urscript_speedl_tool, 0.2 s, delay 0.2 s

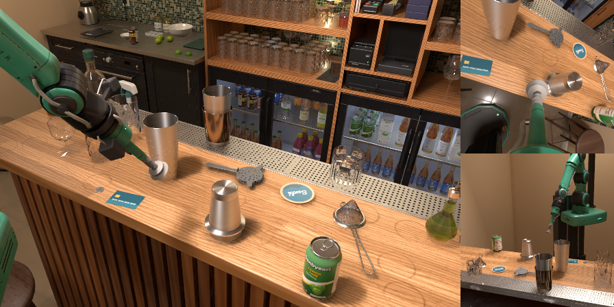R -150 465 686, 42 82 38, 91 -40 -14, 40. Camera 631, 0 52 85, 100 0 0

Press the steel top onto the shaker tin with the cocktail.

speedl(in_tool([-0.022, 0.099, 0.026, -0.10, -0.06, 0.16]), a=5)
rq_move(0)
